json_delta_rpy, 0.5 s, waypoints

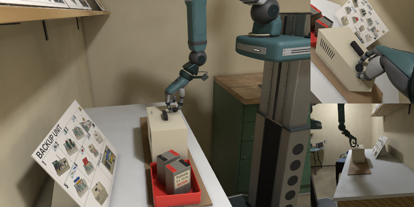R 482 30 185, 0 -2 -100, 100 7 0, 15, tips 8 26 125, 23 68 126, 7 45 70. Camera 785 1007 587, -20 -92 -35, -97 23 -5

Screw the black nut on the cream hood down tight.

{"arm": {"position": {"x": 0.3, "y": -0.2, "z": 0.2}, "rotation": {"roll": 0.1, "pitch": 0.0, "yaw": 0.0}, "grip": 0.00, "thumb": {"thumb_x": 3.3, "thumb_y": 17.9, "thumb_z": -1.7}, "index": {"index_x": 1.2, "index_y": -18.8, "index_z": -3.7}, "middle": {"middle_x": 0.0, "middle_y": 0.0, "middle_z": -0.8}}}
